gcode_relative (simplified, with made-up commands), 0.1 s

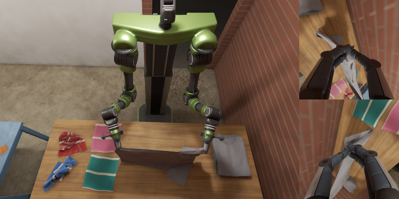R 557 -284 1249, 49 6 -87, -79 -37 -48, 0, tips 0 -7 146, 12 4 147, -12 5 148. L 589 252 1296, 56 0 -83, 75 -42 51, 0, tips 0 10 146, 12 -4 147, -12 -5 147. Base. Camera 752 -91 2293, -46 1 -89, 1 100 0

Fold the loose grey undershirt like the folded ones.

T1 G91 G1 X10.2 Y0.1 Z7.7 A0.1 B-1.0 C0.0 S0.0
T2 G91 G1 X3.2 Y0.3 Z5.7 A0.0 B-0.7 C0.2 S0.0
